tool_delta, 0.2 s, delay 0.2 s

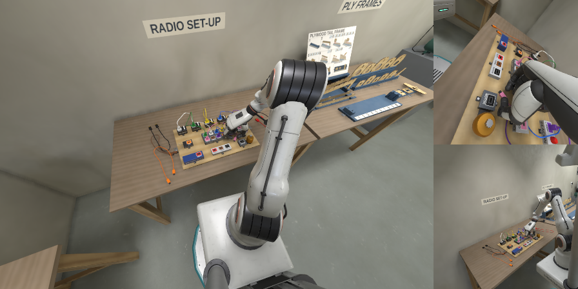R 109 696 549, 1 100 -4, -99 0 -14, 9, tips 24 45 155, 25 88 156, 9 62 106, -14 57 94, -31 56 85. Base. Camera 715, 0 81 58, 100 0 0

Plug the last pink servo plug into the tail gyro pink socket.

R500500513500500500499t500500500i500500500m500500499r500500500l500500500 B500500500
